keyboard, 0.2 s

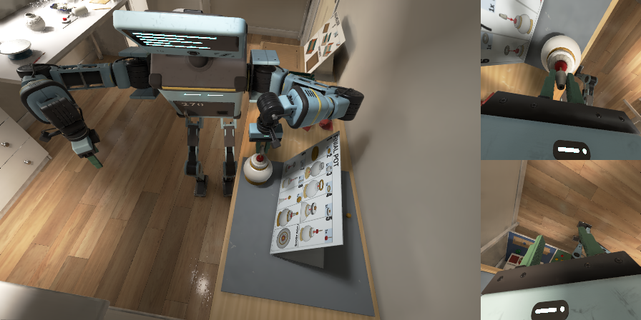R -484 665 476, 0 100 -1, -50 0 87, 66. L 114 659 530, 0 100 1, -100 0 -4, 21. Base. Camera 853, 4 81 59, 100 -5 0

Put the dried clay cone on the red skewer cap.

L> f13 x4
